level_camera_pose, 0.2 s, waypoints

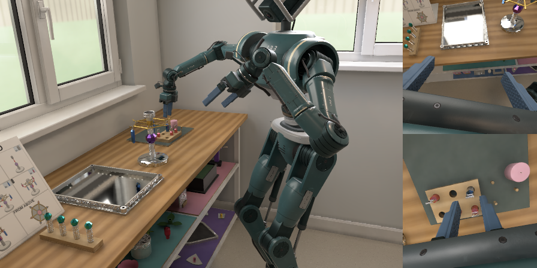R -196 539 1865, -14 99 6, 42 1 91, 32. L 39 305 1170, -69 68 23, 53 27 80, 110. Base. Camera 660, -1 33 94, 100 3 0
R451635716486599506542501591032 L510576543431568523553527580110 B500500500

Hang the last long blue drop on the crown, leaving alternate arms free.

R451638716487599506542500591032
